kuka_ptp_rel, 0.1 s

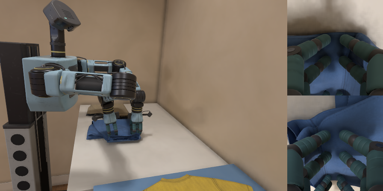R joints 93 15 -115 123 67 -72 18, 315 -2 25, 19 2 -98, -11 99 0, 11, tips 18 -14 131, 19 14 131, -19 14 131, -19 -14 131. L joints 93 13 -114 90 -86 67 -8, 443 8 22, 0 0 -100, 11 -99 0, 12, tips 19 14 131, 19 -14 131, -19 -14 131, -19 14 131. Torso joints 649. Base. Camera 304 -890 492, 18 95 -26, 98 -17 7

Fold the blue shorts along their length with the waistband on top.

R: PTP_REL {A1 0.02, A2 0.25, A3 -0.05, A4 0.12, A5 -0.01, A6 0.10, A7 -0.13}
R: GRIP(21.0)
R: SET_thumb({thumb_x 0.0, thumb_y -1.1, thumb_z 0.0})
R: SET_index({index_x 0.0, index_y 1.5, index_z 0.1})
R: SET_middle({middle_x 0.0, middle_y 1.2, middle_z 0.0})
R: SET_ring({ring_x 0.0, ring_y -1.2, ring_z 0.0})
L: PTP_REL {A1 -0.05, A2 -0.18, A3 0.05, A4 -0.18, A5 0.03, A6 0.03, A7 0.01}
L: GRIP(20.4)
L: SET_thumb({thumb_x 0.0, thumb_y 1.1, thumb_z 0.0})
L: SET_index({index_x 0.0, index_y -1.6, index_z 0.0})
L: SET_middle({middle_x 0.0, middle_y -2.1, middle_z -0.4})
L: SET_ring({ring_x 0.0, ring_y 1.1, ring_z 0.0})
